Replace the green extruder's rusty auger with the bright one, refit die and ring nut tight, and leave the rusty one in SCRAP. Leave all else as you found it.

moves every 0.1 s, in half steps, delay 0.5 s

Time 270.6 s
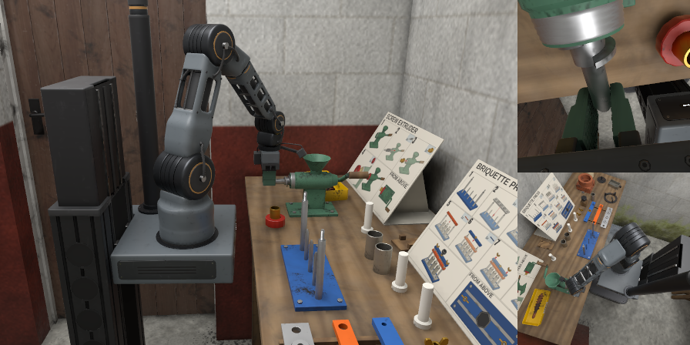C519 R507615573499600499506499400016e468508523

hold
R502502498
R506502499
R510502499
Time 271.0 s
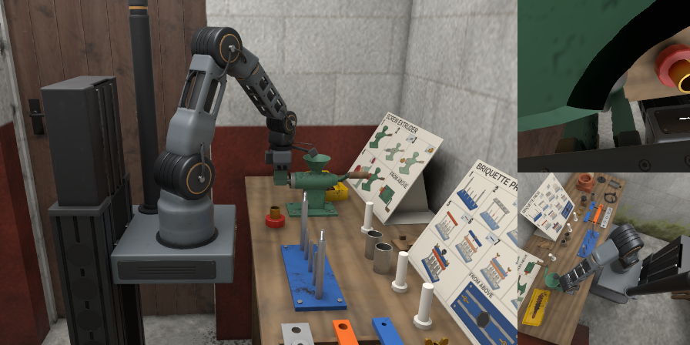C519 R514615573500600499506499400016e471510525

R510502499
R508502499
R508502499
hold
R498500500
hold
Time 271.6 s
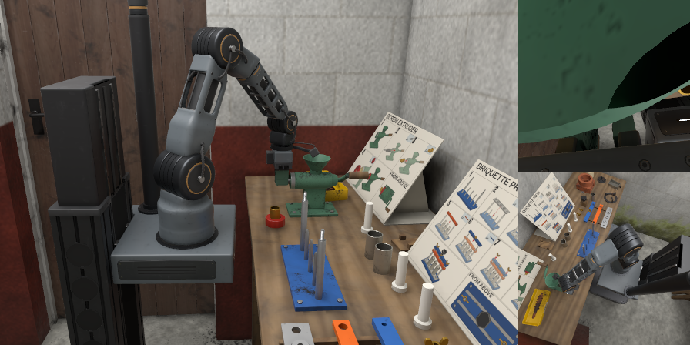C519 R515615573500600499506499400016e472510525

hold
hold
hold
hold
